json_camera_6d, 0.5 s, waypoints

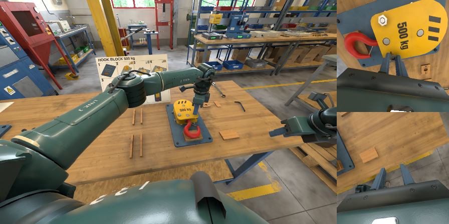R 417 82 419, 2 40 92, 100 2 -3, 40. L 144 -4 592, -2 73 68, 30 -64 70, 16. Base. Head 14 43. Camera 1339, 0 -73 -68
{"right": {"position": [0.417, 0.082, 0.419], "rotation": [0.034, -0.917, 0.397, 0.999, 0.023, -0.032], "gripper": 0.040}, "left": {"position": [0.144, -0.004, 0.592], "rotation": [-0.953, -0.218, 0.210, 0.302, -0.644, 0.703], "gripper": 0.016}, "base": [0.000, 0.000, 0.000], "head": [0.253, 0.752]}

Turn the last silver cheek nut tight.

{"right": {"position": [0.417, 0.081, 0.420], "rotation": [0.034, -0.917, 0.397, 0.999, 0.023, -0.032], "gripper": 0.040}, "left": {"position": [0.143, -0.005, 0.593], "rotation": [-0.216, -0.665, 0.715, 0.976, -0.131, 0.173], "gripper": 0.012}, "base": [0.000, 0.000, 0.000], "head": [0.252, 0.752]}
